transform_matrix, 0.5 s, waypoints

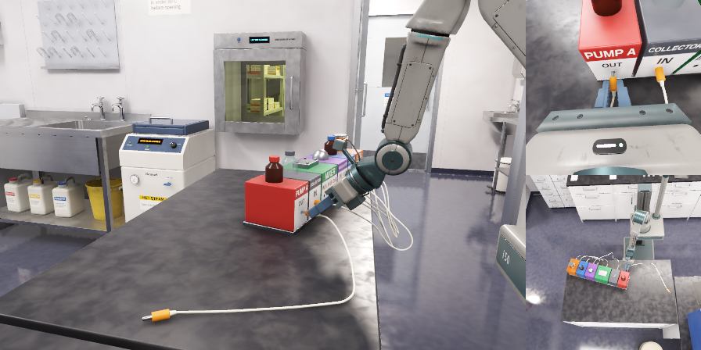R 540 -172 910, 72 -18 -67, -24 -97 0, 12. Base. Camera 450 669 1203, 24 -94 -24, -97 -25 1
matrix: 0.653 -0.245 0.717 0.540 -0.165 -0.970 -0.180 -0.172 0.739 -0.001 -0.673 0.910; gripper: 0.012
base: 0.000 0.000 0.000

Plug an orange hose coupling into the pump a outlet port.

matrix: 0.647 -0.246 0.721 0.551 -0.165 -0.969 -0.183 -0.175 0.744 -0.001 -0.668 0.910; gripper: 0.000
